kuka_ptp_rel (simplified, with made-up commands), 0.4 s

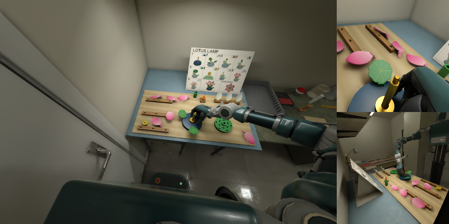R joints 67 57 -104 99 92 -20 5, 485 -120 56, -19 31 -93, 84 55 1, 28, tips 15 16 124, 15 75 126, 7 43 74, -10 41 65, -22 39 59. Torso joints 797. Base. Head 7 58. Camera 122 3 684, 53 6 -85, 11 -99 0

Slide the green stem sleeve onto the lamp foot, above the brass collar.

PTP_REL {A1 6.17, A2 -4.53, A3 -0.47, A4 -7.50, A5 -0.99, A6 -3.13, A7 7.48}
GRIP(25.4)
SET_thumb({thumb_x 0.7, thumb_y 1.2, thumb_z 0.0})
SET_ring({ring_x 0.0, ring_y -1.2, ring_z 1.1})
